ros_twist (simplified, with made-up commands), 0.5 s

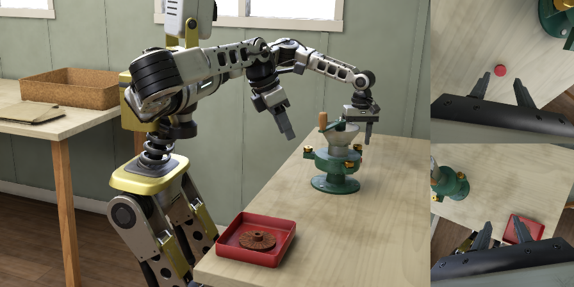R 379 -141 1064, 37 21 -91, 50 -86 0, 46. L 502 413 882, 0 0 -100, -93 -37 0, 51. Base. Camera 637 -1287 1425, -34 88 -32, 93 36 0

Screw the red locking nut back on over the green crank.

right_twist: {linear: {x: 0.000, y: 0.000, z: 0.000}, angular: {x: 0.00, y: 0.00, z: 0.00}}
right_gripper: {position: 0.046}
left_twist: {linear: {x: 0.003, y: 0.012, z: -0.047}, angular: {x: 0.00, y: 0.01, z: 0.02}}
left_gripper: {position: 0.051}
cmd_vel: {linear: {x: 0.000, y: 0.000}, angular: {z: 0.000}}
